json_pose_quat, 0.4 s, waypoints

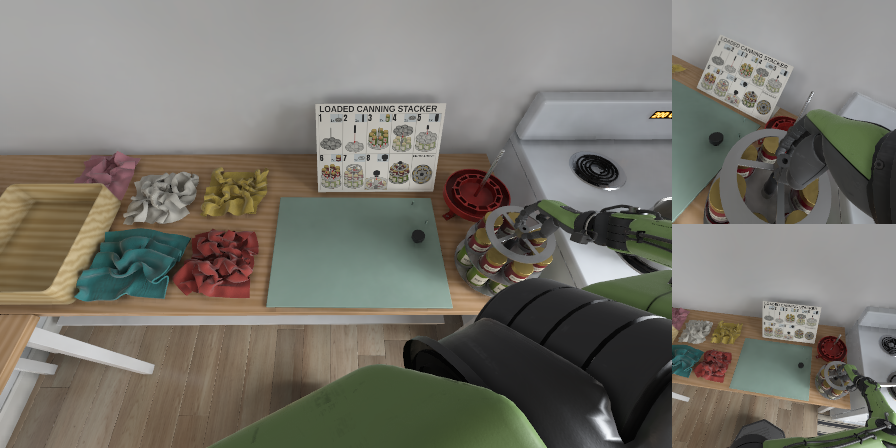R 286 -636 220, 17 20 -96, 93 -35 9, 16, tips 13 32 124, 23 61 125, 5 64 125, -10 43 56. Base. Head -25 57. Camera 114 -31 884, 49 -23 -84, -42 -91 0
{"arm": {"position": [0.286, -0.636, 0.220], "rotation": [0.035, -0.811, -0.570, -0.128], "gripper": 0.016, "thumb": [0.013, 0.032, 0.124], "index": [0.023, 0.061, 0.125], "middle": [0.005, 0.064, 0.125], "ring": [-0.010, 0.043, 0.056]}, "base": [0.000, 0.000, 0.000], "head": [-0.437, 0.996]}

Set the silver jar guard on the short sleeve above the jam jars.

{"arm": {"position": [0.286, -0.638, 0.220], "rotation": [0.032, -0.816, -0.562, -0.129], "gripper": 0.001, "thumb": [0.016, 0.058, 0.114], "index": [0.021, 0.049, 0.121], "middle": [0.005, 0.051, 0.120]}}
